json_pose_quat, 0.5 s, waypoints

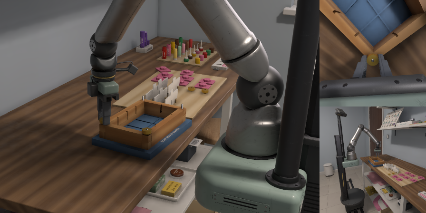R 482 -6 81, 0 0 -100, -77 64 0, 26. Base. Camera -169 1185 639, 35 -87 -36, -92 -38 4
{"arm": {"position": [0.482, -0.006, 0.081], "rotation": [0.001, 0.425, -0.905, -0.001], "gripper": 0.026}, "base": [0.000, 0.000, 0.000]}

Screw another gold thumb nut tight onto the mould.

{"arm": {"rotation": [0.001, 0.421, -0.907, -0.001], "gripper": 0.038}}
